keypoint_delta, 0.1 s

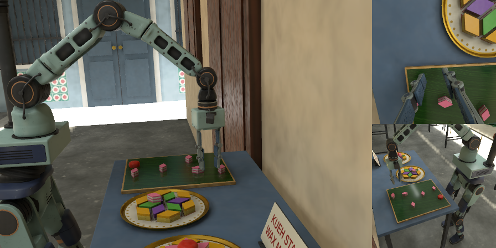R 55 439 1255, -1 100 -1, -95 -1 -30, 40. Base. Camera 524, -1 24 97, 100 5 0

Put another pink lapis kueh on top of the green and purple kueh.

R524501548499500501500500499 B500500500
